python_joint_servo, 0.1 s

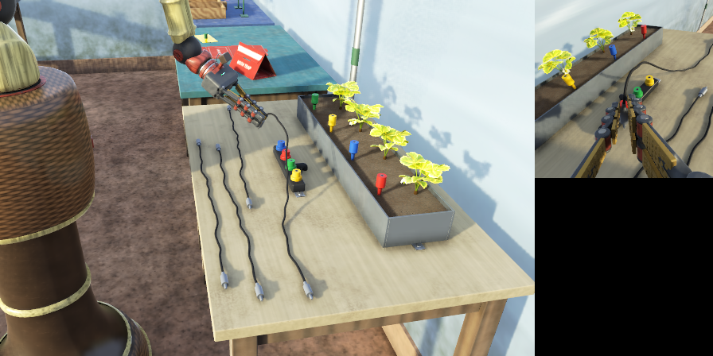R joints -1 35 34 100 -112 51 -2, 627 -187 143, 42 -72 -55, -90 -41 -16, 12. Torso joints 361. Base. Camera -36 -1260 670, 47 73 -50, 84 -54 2
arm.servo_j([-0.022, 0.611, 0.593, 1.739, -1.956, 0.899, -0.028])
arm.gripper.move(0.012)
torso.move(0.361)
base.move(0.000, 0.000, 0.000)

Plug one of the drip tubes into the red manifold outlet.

arm.servo_j([0.004, 0.664, 0.699, 1.708, -2.227, 1.163, 0.072])
arm.gripper.move(0.000)
